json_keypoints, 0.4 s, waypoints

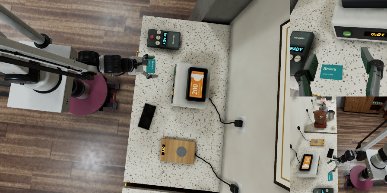R 626 103 159, 73 21 -65, 27 -96 0, 88. Base. Camera 592 -135 1039, 1 9 -100, 99 11 1
{"arm": {"points": [538.2, 77.4, 237.0, 611.2, 154.5, 159.2, 640.9, 50.7, 159.1]}, "base": [0.0, 0.0, 0.000]}

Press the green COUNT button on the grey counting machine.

{"arm": {"points": [535.4, 76.7, 239.7, 608.4, 154.5, 162.6, 638.8, 50.8, 162.5]}, "base": [-0.1, 0.0, 0.000]}
